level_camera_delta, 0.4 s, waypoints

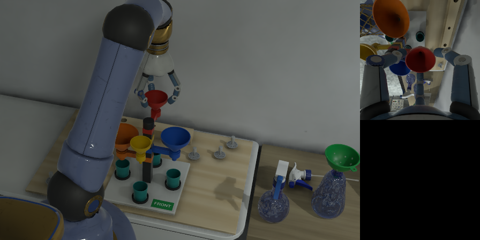R -22 875 1208, 1 100 0, 68 -1 73, 65, tips 0 -40 146, 36 20 147, -35 20 146. Base. Camera 1140, 3 62 78, 100 -5 0

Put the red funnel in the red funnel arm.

R500498500500500500509t500494500i505503500m495503500 B500500500
